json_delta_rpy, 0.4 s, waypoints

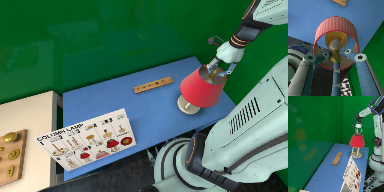R 281 -253 374, 0 1 -100, -13 -99 -1, 22, tips 0 -19 146, 18 7 146, -15 11 146. Base. Head -18 61. Camera 34 190 793, 46 -15 -87, -31 -95 0

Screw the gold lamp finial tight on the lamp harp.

{"arm": {"position": {"x": 0.0, "y": 0.0, "z": -0.9}, "rotation": {"roll": 0.0, "pitch": 0.0, "yaw": -5.9}, "grip": 0.05, "thumb": {"thumb_x": 0.0, "thumb_y": 13.8, "thumb_z": -7.1}, "index": {"index_x": -22.5, "index_y": -2.5, "index_z": -10.5}, "middle": {"middle_x": 13.0, "middle_y": -18.0, "middle_z": -10.0}}, "base": {"forward": -0.3, "left": 0.4, "turn_left": 0.0}, "head": {"pan": 0.2, "tilt": 0.0}}
